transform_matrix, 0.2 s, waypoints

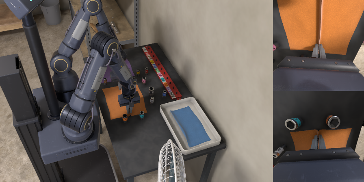R 353 -40 14, 0 0 -100, -100 6 0, 4. L 363 154 13, 0 0 -100, -100 6 0, 2. Base. Camera 44 -1061 1225, 23 67 -70, 94 -33 0
right matrix: -0.063 -0.998 0.005 0.353 -0.998 0.063 0.000 -0.040 -0.001 -0.005 -1.000 0.014; gripper: 0.004
left matrix: -0.060 -0.998 0.004 0.363 -0.998 0.060 -0.002 0.154 0.001 -0.004 -1.000 0.013; gripper: 0.002
base: 0.000 0.000 0.000

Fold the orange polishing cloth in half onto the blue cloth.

right matrix: -0.065 -0.998 0.003 0.353 -0.998 0.065 0.000 -0.041 0.000 -0.003 -1.000 0.012; gripper: 0.007
left matrix: -0.060 -0.998 0.001 0.363 -0.998 0.060 -0.005 0.154 0.005 -0.001 -1.000 0.011; gripper: 0.000
base: 0.000 0.000 -0.001
